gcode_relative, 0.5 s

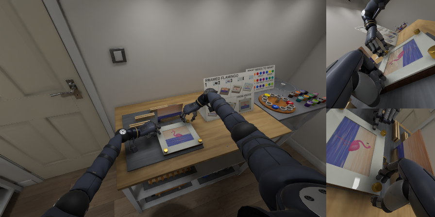R 617 -343 46, 0 -1 -100, 23 97 -1, 36, tips 15 21 124, 24 72 125, 7 73 125, -10 40 66, -22 39 60. L 573 -127 38, 13 -59 -80, -16 78 -61, 0, tips 21 -44 80, 17 -49 125, 6 -43 75, -10 -40 66, -22 -39 60. Base. Camera 127 -23 647, 72 -21 -66, -28 -96 0

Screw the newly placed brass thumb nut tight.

T1 G91 G1 X0.4 Y-0.4 Z0.0 A0.0 B-0.2 C0.0 S26.8
T1 M100 (thumb) -0.1 5.1 0.0
T1 M100 (index) 0.0 -5.1 0.0
T1 M100 (middle) 0.0 -4.1 0.0
T2 M100 (index) 0.0 1.8 -0.9
